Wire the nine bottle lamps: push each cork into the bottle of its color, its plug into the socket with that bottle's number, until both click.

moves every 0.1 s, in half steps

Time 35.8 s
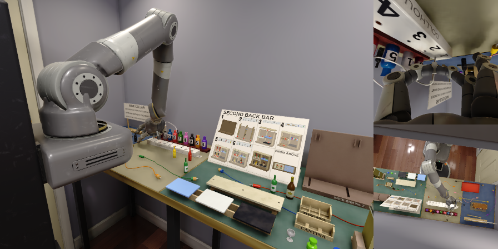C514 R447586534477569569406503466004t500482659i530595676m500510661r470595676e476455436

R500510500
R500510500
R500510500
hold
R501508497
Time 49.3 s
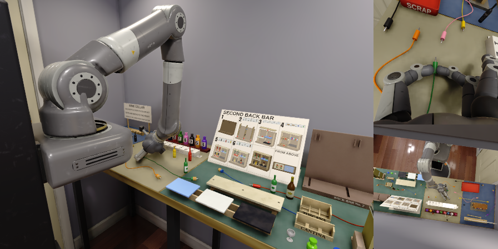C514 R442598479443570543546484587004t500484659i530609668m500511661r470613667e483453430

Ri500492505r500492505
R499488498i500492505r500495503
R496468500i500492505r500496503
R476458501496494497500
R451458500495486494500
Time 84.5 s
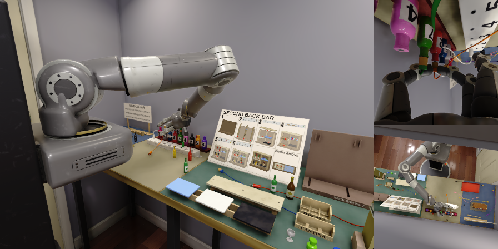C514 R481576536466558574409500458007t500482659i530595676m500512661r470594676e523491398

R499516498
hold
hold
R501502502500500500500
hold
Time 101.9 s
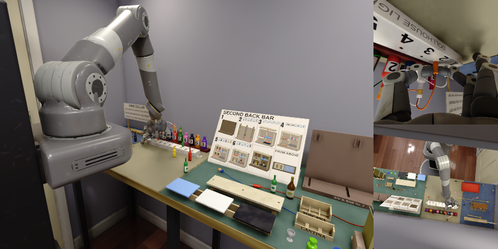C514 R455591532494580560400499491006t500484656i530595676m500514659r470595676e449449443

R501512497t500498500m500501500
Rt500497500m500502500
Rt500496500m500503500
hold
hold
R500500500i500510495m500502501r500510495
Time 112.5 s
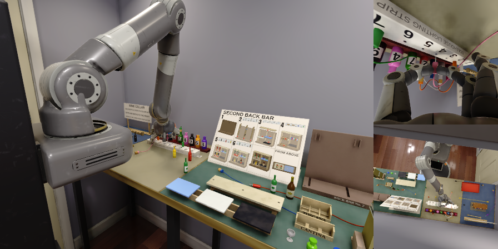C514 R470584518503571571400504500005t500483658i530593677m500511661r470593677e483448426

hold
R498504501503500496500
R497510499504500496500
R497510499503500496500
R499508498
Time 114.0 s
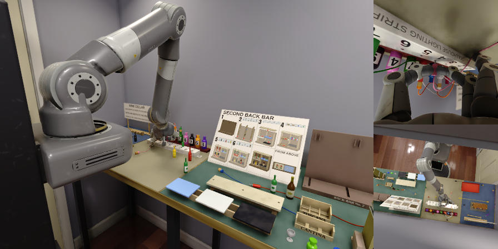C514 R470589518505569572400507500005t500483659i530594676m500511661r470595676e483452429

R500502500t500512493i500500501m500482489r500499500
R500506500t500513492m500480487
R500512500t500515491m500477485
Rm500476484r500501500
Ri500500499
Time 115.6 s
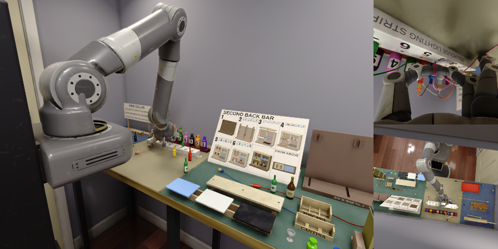C514 R470590518505569572400506500005t500483658i530609669m500511660r470609669e484453429

Ri500515488m500509500r500513490
Ri500510492m500505501
Rt500499500m500501501r500508493
Rr500508493
R501500502498500501500r500505496
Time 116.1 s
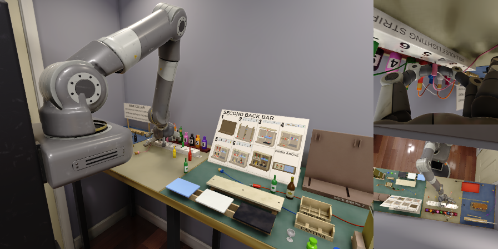C514 R470590518505569572400506500016t500479658i530625657m500519660r470622660e484453429

R499502503495500503500r500503497
R501500506491500504500
R502494508487500506500
R503490510484500508500
R502492508484500508500
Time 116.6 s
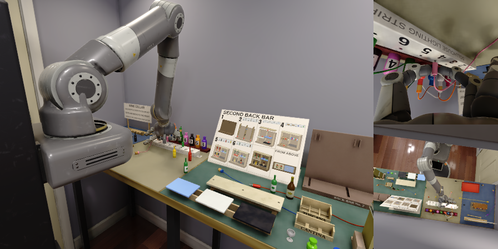C514 R470589520501576565400501500016t500479658i530625657m500518660r470624657e481450429

R501494506491500504500
R499498503496500502500
hold
hold
Rt500505500m500495500
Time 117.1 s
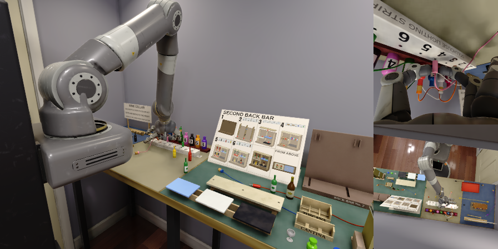C514 R470588521499579562400499500016t500479658i530625657m500518660r470624657e480449429

hold
Rt500505500m500495500
Rt500500499m500499499
Rt500504497i500497503m500491495r500497503
Rt500510493i500493506m500482488r500493506
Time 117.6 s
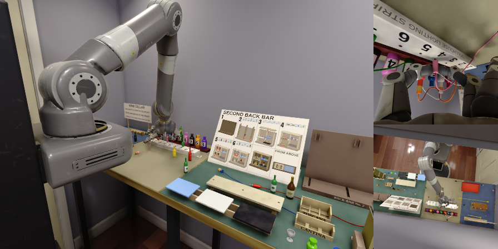C514 R470588521499579562400499500008t500482658i530624658m500514660r470624658e480449429

Rt500515491i500493506m500476484
Ri500492506r500492506
Ri500492506m500477486r500492506
Ri500492506r500492506
R501500497t500514492i500492505r500492505
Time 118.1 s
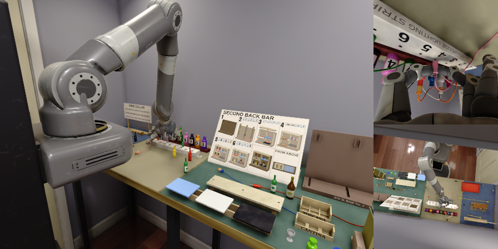C514 R470589521499579562400499500006t500483657i530612667m500513659r470612667e480449429

R501506497i500492505r500492505
R501514497i500492505r500492505
R501518497i500492505r500492505
R501522497i500493504r500492504
R500528496
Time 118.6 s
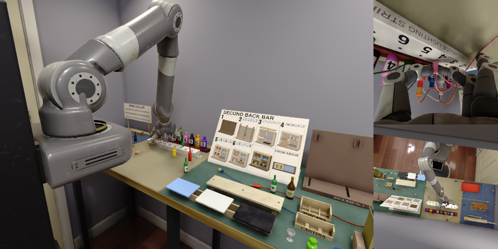C514 R470590521500578562400500500006t500484656i530600674m500513659r470599674e481450429

R500528496
Ri500498501r500496501
hold
hold
R500516496t500513493i500501499m500478487r500502499
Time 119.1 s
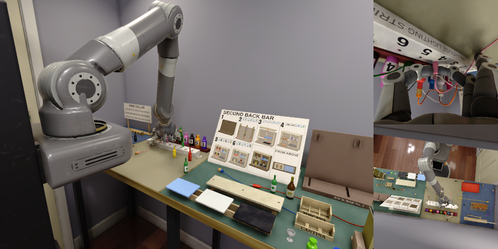C514 R470591521499578562400500500006t500484656i530598675m500513659r470594676e481451430

R500514496t500506497i500511493m500488494r500512494
R500512496t500498500i500521487m500501499r500523487
Rt500494502i500522485m500507502r500521487
Rt500494502i500515488m500508502r500516489
Rt500495502i500506495m500507502r500511491
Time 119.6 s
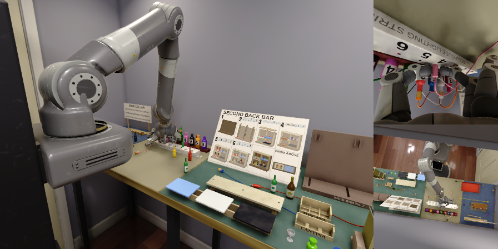C514 R470592520499579562400499500017t500479657i530618663m500519660r470618662e481452430

Ri500506494m500503501r500508494
Rm500501500
Rt500501500m500499500
Rt500501500i500505496
R499496498t500496500m500503500
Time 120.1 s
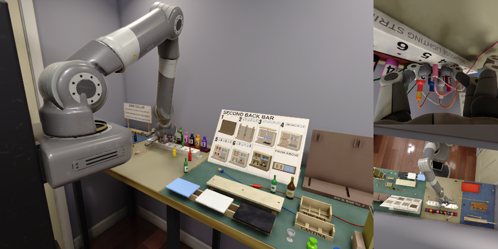C514 R470592520499579562400499500019t500478658i530621661m500520660r470625657e481452430

R499478498t500493500m500507500
R499458494498502501500
R491444487489508501500m500504500
R481444480481516503500
R475464481479518502500
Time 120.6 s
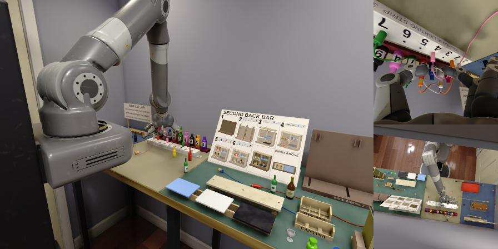C514 R468580517503584555400498508032t500471658i530623658m500527660r470625657e470440427

R477486485479518502500
R479496486478520505500
R477500485477520507500
R474502484477520507500
R473504482474522506500
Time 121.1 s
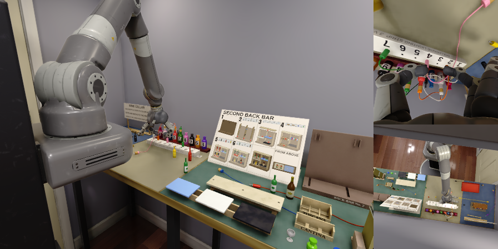C514 R461580512506593535404496527032t500471658i530623658m500527660r470625657e445435431

R473502482473524509500
R472504480472524512500
R474506479472524512500
R472504480473522513500
R470504481476522514500
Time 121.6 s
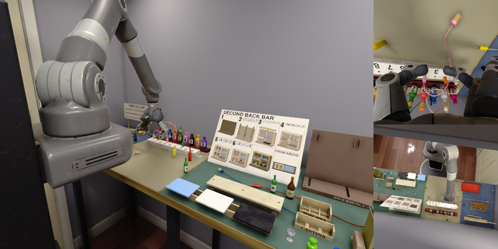C514 R453581506499599510413494549032t500471658i530623658m500527660r470625657e431439436

R472504480477522516500
R474506479476522519500
R475504481479524520500
R472504480479524520500
R471504479479522522500
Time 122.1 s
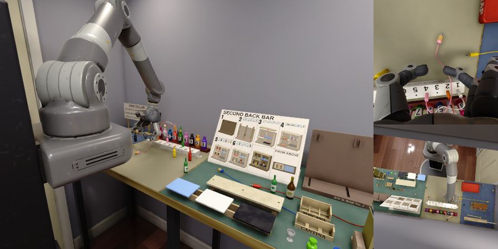C514 R445582500482598491427493568032t500471658i530623658m500527660r470625657e433444440

R472504480480522523500
R472504480483522524500
R474504479484522526500
R471506479484522526500
R472510480486522525500
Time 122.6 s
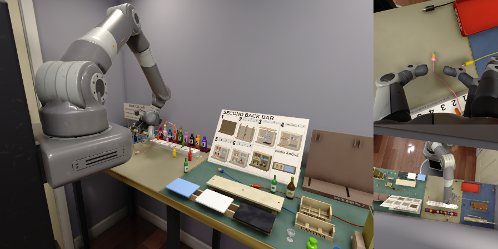C514 R436583494457589483446490583032t500471658i530623658m500527660r470625657e441449444

R472524480488522526500
R477540480489520523500
R487546488494512514500
R496542496499504507500
R499524498e501520511
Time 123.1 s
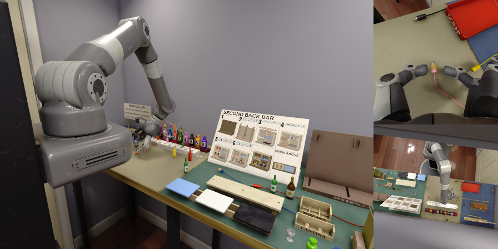C514 R432593491443580483457489590032t500471658i530623658m500527660r470625657e449457448

R502506499500500500500e494506505
hold
hold
R498514501500498500500t500507500m500495500
R499526503
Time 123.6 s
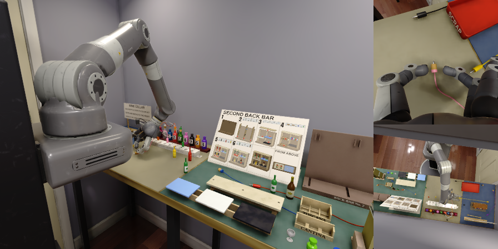C514 R432595491443580482456489589028t500473658i530623658m500525660r470625657e448459449

R498528501500498500500m500495500
R500522500m500495500
R500512500t500502500m500495500
Rm500495500
Rt500502501m500495500
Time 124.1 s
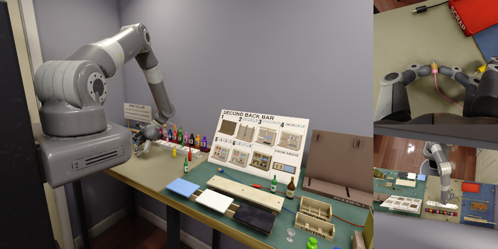C514 R432599491443580482456489589016t500478657i530623658m500518660r470625657e449463451

Rt500503501m500495500
Rm500495500
Rt500504500m500495499
Rt500499500m500499499
R500504500t500505497i500499501m500490494r500497502
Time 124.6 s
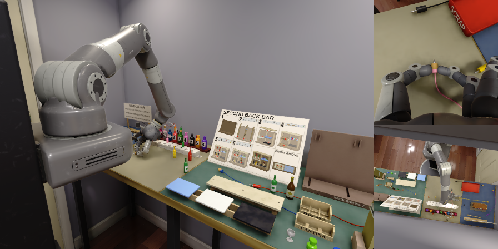C514 R432599491444581482456489589010t500480658i530623658m500514660r470625657e449463451

Rt500511493i500495504m500481488r500494505
Rt500515492i500492507m500477485r500492507
Ri500491507r500492506
Rt500516491i500492506m500477485r500492506
R500500500i500492506r500492506
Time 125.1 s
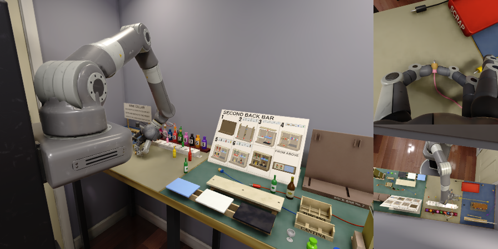C514 R432599491443581483456488589008t500481658i530613667m500512659r470618662e449463451

R502482499499498498500i500492505r500492506
R506462499500496496500m500476485r500492506
R518450504505492488500t500514492i500497502m500479487r500492505
R530452510509486482500t500511494i500494503m500484491r500492505
R537464515512480479500t500507496i500493504m500489494r500492505
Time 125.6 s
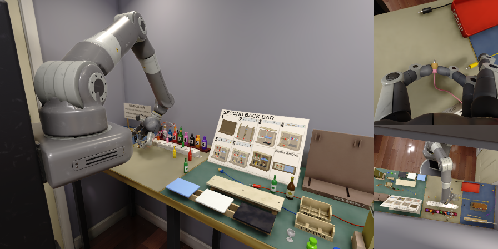C514 R437589493454587483448489584008t500481658i530604672m500512660r470607670e445454447

R544474516514478475500t500509495i500496502m500486493r500492505
R544480516516478474500t500508495i500496502m500488493r500492504e467470483
R545482513519478475500t500510494m500485491r500495502e469472482
R543482514519478475500t500512493m500483490r500497501
R546482515520478477500t500511494i500498501m500484491r500496502
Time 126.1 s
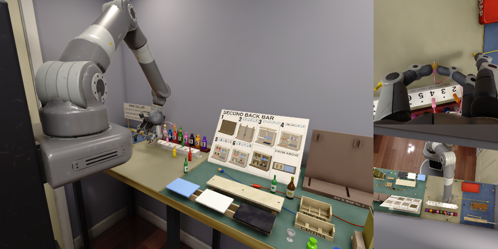C514 R450583497478597491429490569008t500481658i530599675m500512660r470598675e438445441

R546482515521478478500t500511493m500483490
R546482515523478479500t500510494i500498501m500484491r500496502
R543482514523478479500t500508495i500498501m500488493r500497501
R543482514524478481500m500489494
R543482514527478482500t500509495i500499500m500487493r500500499
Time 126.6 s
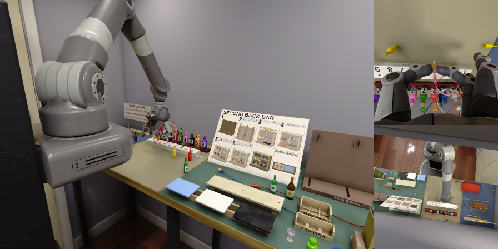C514 R463579502496599511414491550008t500481658i530597676m500512660r470593677e438438435

R546482515528478484500t500511494m500484491r500501499
R546482515526478485500t500509495i500499500m500486493
R543482514527480487500t500508495i500498500m500488493
R539484512526480489500t500510494m500485492
R537486511522482491500t500512493m500483490
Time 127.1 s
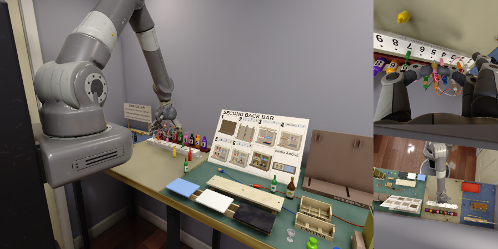C514 R475574506504594535405493530008t500481658i530594676m500512660r470594676e449431426

R534488510521484494500t500511494m500484491
R527490509520486495500t500512493m500482489
R526490507518486495500t500514491i500501500m500480487r500501500
R526490507517486498500t500513492m500481488
R527490509517488498500t500511494i500499501m500484491r500499501
